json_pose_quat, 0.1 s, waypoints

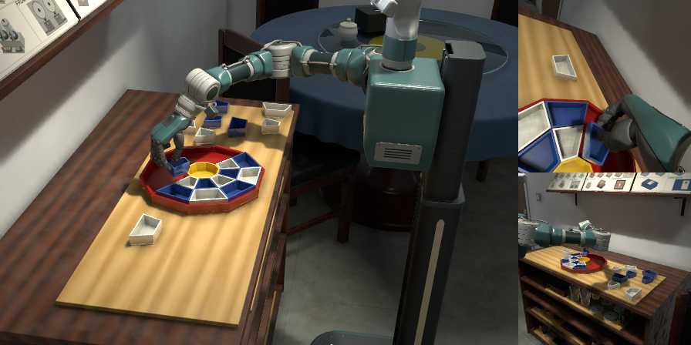R 597 9 94, -1 -1 -100, 81 59 -2, 0, tips 15 39 124, 24 52 125, 6 54 124, -11 42 56, -22 42 51. Base. Camera 168 1489 944, 11 -86 -49, -99 -15 3
{"arm": {"position": [0.597, 0.009, 0.094], "rotation": [0.004, -0.452, -0.892, 0.007], "gripper": 0.000, "thumb": [0.015, 0.039, 0.124], "index": [0.024, 0.052, 0.125], "middle": [0.006, 0.054, 0.124], "ring": [-0.011, 0.042, 0.056], "little": [-0.022, 0.042, 0.051]}, "base": [0.000, 0.000, 0.000]}

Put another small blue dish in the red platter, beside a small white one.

{"arm": {"position": [0.601, 0.008, 0.083], "rotation": [0.000, -0.478, -0.879, 0.013], "thumb": [0.017, 0.057, 0.116], "index": [0.022, 0.044, 0.122], "middle": [0.005, 0.046, 0.120], "ring": [-0.010, 0.042, 0.057]}, "base": [0.000, -0.001, 0.000]}
